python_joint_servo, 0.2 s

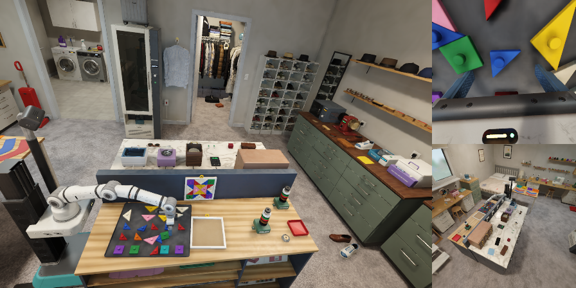R joints 15 63 39 0 77 -13, 783 -194 20, 2 0 -100, 3 100 0, 110. Torso joints 359. Base. Camera 802 -1061 1255, 20 83 -53, 98 -16 13
arm.servo_j([0.264, 1.095, 0.673, 0.005, 1.352, -0.233])
arm.gripper.move(0.110)
torso.move(0.359)
base.move(0.000, 0.000, 0.000)

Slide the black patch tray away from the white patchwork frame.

arm.servo_j([0.273, 0.951, 0.959, -0.001, 1.228, -0.254])
